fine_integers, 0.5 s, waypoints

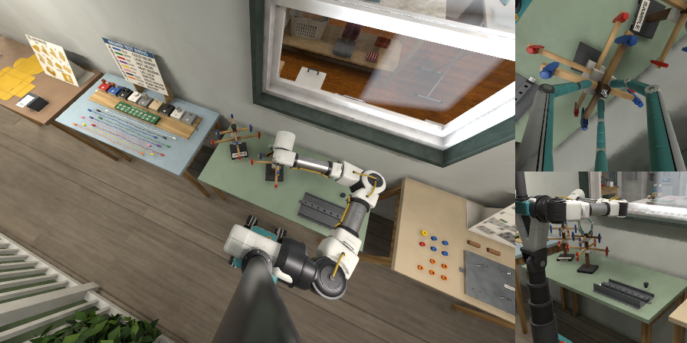R 512 92 289, 26 8 -96, 92 26 28, 42, tips 0 -28 200, 23 13 199, -24 14 199. Base. Camera 37 18 1179, 35 15 -92, 39 -92 0
51249,9177,28866,17817,23635,3388,4226,0,-2781,19986,2335,1342,19909,-2420,1380,19925,0,0,0

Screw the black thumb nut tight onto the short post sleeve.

49981,7560,32382,17033,24126,3321,5231,0,-3368,19970,2934,1642,19909,-2920,1681,19925,-3,-2,0
